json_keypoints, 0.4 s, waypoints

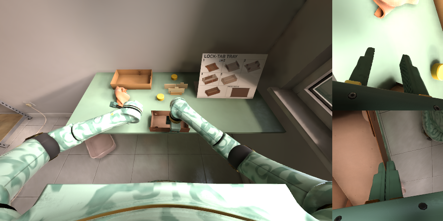R 418 -35 807, 2 10 -99, -100 2 -1, 0. L 490 190 877, 57 27 -78, 74 -57 34, 40. Base. Head 0 54. Camera 129 0 1393, 58 0 -81, 0 -100 0
{"right": {"points": [416.3, -47.0, 926.6, 428.4, -35.3, 807.4, 408.4, -34.9, 807.1]}, "left": {"points": [422.1, 158.0, 970.0, 512.5, 172.9, 886.9, 467.8, 207.4, 866.3]}, "base": [0.0, 0.0, 0.000], "head": [0.000, 0.948]}

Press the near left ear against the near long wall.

{"right": {"points": [416.3, -47.0, 926.7, 428.3, -35.3, 807.4, 408.3, -34.9, 807.1]}, "left": {"points": [420.4, 136.3, 992.0, 479.2, 140.4, 883.2, 422.2, 153.6, 869.5]}}
